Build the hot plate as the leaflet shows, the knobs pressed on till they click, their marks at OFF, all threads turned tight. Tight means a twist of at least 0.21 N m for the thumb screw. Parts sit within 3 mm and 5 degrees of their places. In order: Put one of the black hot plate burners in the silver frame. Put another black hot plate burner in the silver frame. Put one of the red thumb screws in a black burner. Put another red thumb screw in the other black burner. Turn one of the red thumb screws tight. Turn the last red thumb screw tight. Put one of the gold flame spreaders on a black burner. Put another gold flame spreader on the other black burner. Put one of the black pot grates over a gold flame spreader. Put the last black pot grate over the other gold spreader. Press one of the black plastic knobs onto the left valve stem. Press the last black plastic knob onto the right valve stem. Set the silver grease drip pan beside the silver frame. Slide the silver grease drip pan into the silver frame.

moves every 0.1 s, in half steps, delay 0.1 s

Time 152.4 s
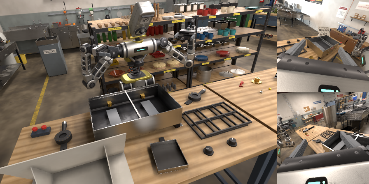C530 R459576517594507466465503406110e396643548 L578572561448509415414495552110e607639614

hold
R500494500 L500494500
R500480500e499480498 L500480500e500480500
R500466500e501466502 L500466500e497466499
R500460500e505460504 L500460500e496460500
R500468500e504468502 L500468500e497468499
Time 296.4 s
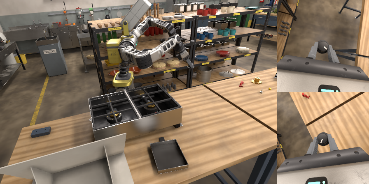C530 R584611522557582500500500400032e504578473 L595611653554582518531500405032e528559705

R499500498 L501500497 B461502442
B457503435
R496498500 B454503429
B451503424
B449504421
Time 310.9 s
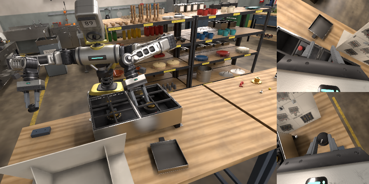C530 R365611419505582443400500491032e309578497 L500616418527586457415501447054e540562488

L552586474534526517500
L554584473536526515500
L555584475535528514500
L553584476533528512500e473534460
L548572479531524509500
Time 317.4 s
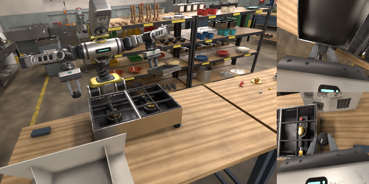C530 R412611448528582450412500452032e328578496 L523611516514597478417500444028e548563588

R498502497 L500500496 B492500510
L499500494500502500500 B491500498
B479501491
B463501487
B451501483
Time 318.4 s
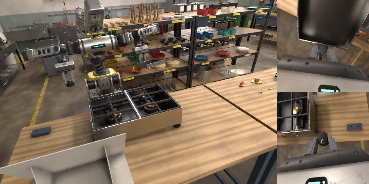C530 R388611485525582448410500457032e309578535 L503611546513597478414500450028e532563618

B469500489
L502500496 B483500493
hold
hold
hold
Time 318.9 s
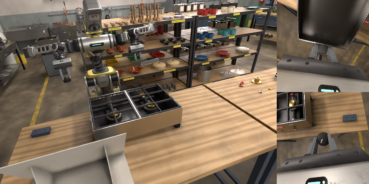C530 R380611497523582447409500459032e301578553 L496611554512597477412500452028e527563628

hold
hold
hold
hold
R542506521508490486500
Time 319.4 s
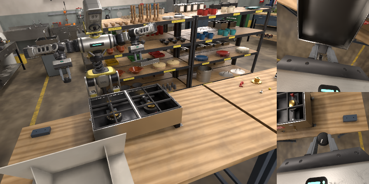C530 R380611496523582448409500459032e301578552 L497611554512597478412500452028e527563628

R586512543514480470500
R617510563518474458500
R629504578524470452500
R631492588530472446500e522516482
R627480593535474443500
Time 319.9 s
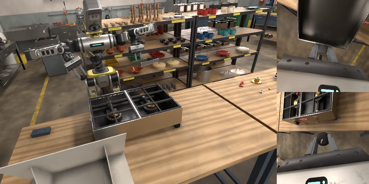C530 R406613511558576469424535445032e305582549 L497611554512597478412500452028e527563628

R620466595538478441500
R614454592543482440500
R601444583547486440500
R589436571550492440500
R576432554554498443500
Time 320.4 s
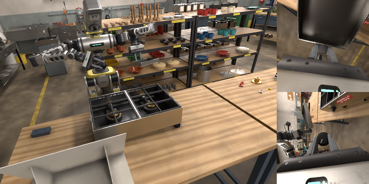C530 R436602534592538504466585460032e314590543 L497611554512597478412500452028e527563628

R565432537556502446500
R556438514559508451500
R549446495561514455500
R543460475562518459500e538468478
R537474458563524465500e544474480
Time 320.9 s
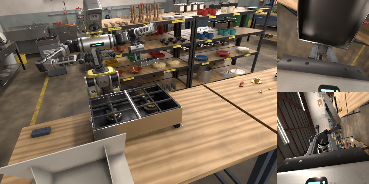C530 R452586540599489505510599513032e325599539 L497611554512597478412500452028e527563628

R530494439565532471500e549492484
R524516426563536477500e549508488
R517538418561540481500e550524493
R512560417560544486500e553528495
R504582420560548493500e551534499
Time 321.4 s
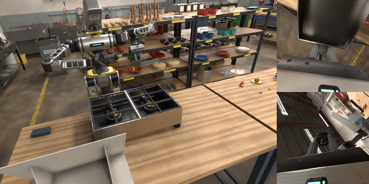C530 R459589521589475462543571555032e337598535 L497611554512597477412500452028e527563628

R496598425558550499500e552538503
R484612432555554506500e551540506
R472622444551556510500e551542510
R461628461548558517500e551544513
R451630474546558521500e551544518
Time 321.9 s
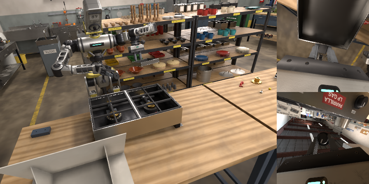C530 R456618504559508420571543556032e351608536 L497611554512597478412500452028e527563628

R438628492542560526500e549544521
R430620506538558531500e548540524
R433600518531552530500e543536523
R441574523522542528500e536528520
R463540516513526518500
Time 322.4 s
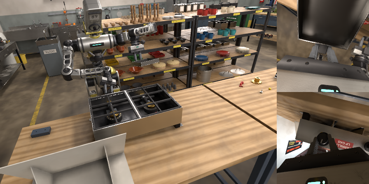C530 R439649504507546411582547531032e363619541 L497611554512597478412500452028e527563628

hold
hold
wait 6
R499500498
hold
hold
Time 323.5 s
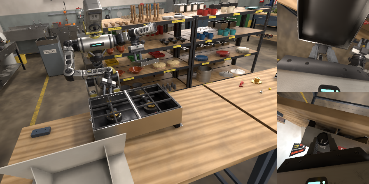C530 R436652505498549413582550527032e366621543 L497611554512597478412500452028e527563628

hold
R508498476
R515498453
R518498446
R516500454
R512500467
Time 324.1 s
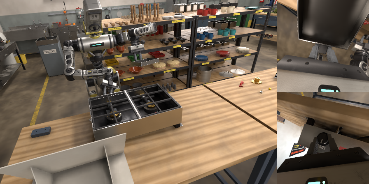C530 R439652497498550413582551527032e368620542 L497611554512597478412500452028e527563628

R507500477
R506498482
R505498485
R503500489
hold
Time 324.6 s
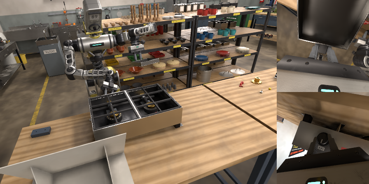C530 R441652490498550413582550527032e370619542 L497611554512597478412500452028e527563628

hold
hold
R501500494
R504500488
R507498484
R504498483
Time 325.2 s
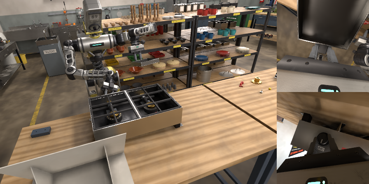C530 R441652489498550413582550527032e371618542 L497611554512597478412500452028e527563628

R506498480e505490497
R507498474e507488496
R507498474
R506498475
R504498483
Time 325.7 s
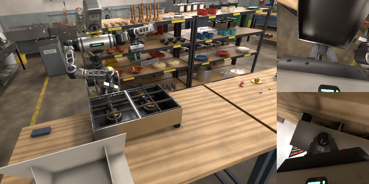C530 R442652488497551414582550527033e372617542 L496611554512597477412500452028e527563628

R502498492
R499498498
R497498507
R497498507
hold
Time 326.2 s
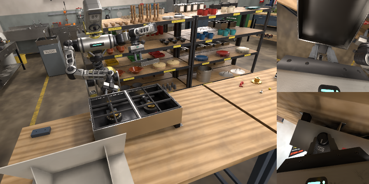C530 R442652488498550413582550527032e371618542 L497611553512597478412500452028e527563628

hold
R498498504500500500500
R498498501
hold
R498498501500500500518
hold
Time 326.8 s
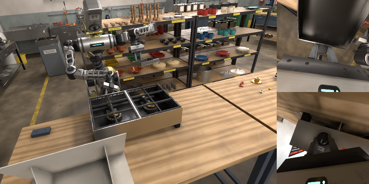C530 R442652488498549413582550527032e371618542 L497611554512597478412500452028e527563628

hold
hold
R497502507
R487498536502498499500
R474494564506494501500 L494498499
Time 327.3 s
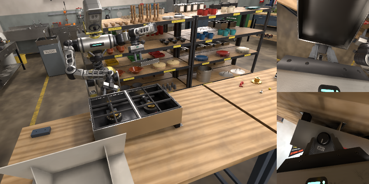C530 R441652489498549413582550527050e371618542 L497611554512597478412500452028e527563628

R464486556517478508500e436490484 L468498494501502502500
R459480533528460515500e413470474 L438498487504504502500
R455472514533452519500e404458475 L410498481507506503500
R454470505534450521500e410452481 L396502478508508502500
R454468503531450523500e421448486 L399522478508508505500
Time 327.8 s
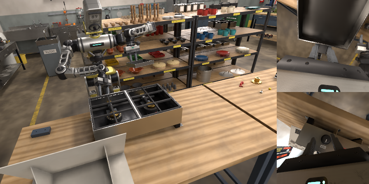C530 R432648500513565425567550555050e353614538 L485611551510598481411500455028e524560619

R452468502529448527500 L410548481508506505500
R450468503526450531500 L432574486508506505500
R449466501523450533500 L449594490508508505500
R446466501519450535500 L461604494508508505500e480540453
R446466501517450534500 L469606496508506505500e481542458
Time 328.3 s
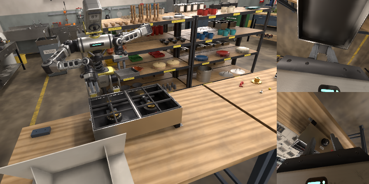C530 R419639500522586453520543588050e336600536 L463626547505599489408500461028e514562600

R445466499513450536500 L471606495507506503500e478548457
R444466497510450539500 L474606495508508502500e476554458
R442466498506450539500 L478606488508508502500e472562459
R441464497501450539500 L486602478507506503500e474558466
R442462494497450540500 L499582468
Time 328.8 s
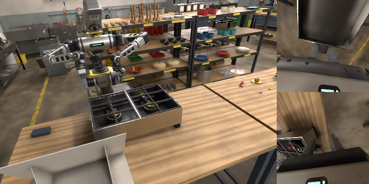C530 R404630500508595471465530589050e331590535 L455656545501600498406501467028e508576588

R443462491494450539500 L509558461
R444462490491452539500 L511530472498500501500
R444462490488452538500
R444460490485450536500 L501498497
R446460489481450533500
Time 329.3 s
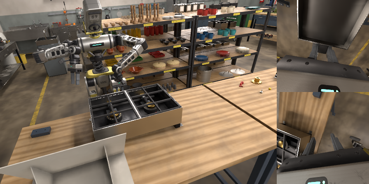C530 R388620498488592464422514561050e326581537 L456670538500600500405500469028e504585584

R453464489480456529500 L500498500499500498500
R463472490483464522500
R480484494490480514500
R492494498
hold
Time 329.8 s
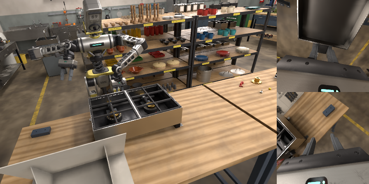C530 R377611495484582445404500528050e317578541 L456669538500600500405500469028e503585583

hold
hold
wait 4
L501498497
L500498496
hold
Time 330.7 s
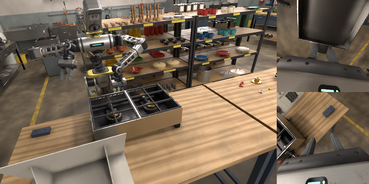C530 R377611495484582445404500528050e317578541 L456669538500600500405500469028e503585583

hold
hold
L505498492497498499500
L510496482496498498500
L510498478
L506498480
